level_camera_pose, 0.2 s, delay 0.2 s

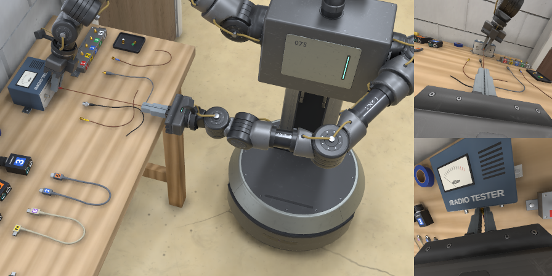R -435 1308 1172, -31 93 -18, 27 27 92, 8. L -167 1311 1091, -96 1 27, 27 1 96, 0. Camera 1358, 0 80 60, 100 0 0
R391827543469593482527527592008 L458828523404501527527501596000

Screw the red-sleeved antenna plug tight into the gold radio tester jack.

R392827544458572445521567571023 L458828523404501527527501596003
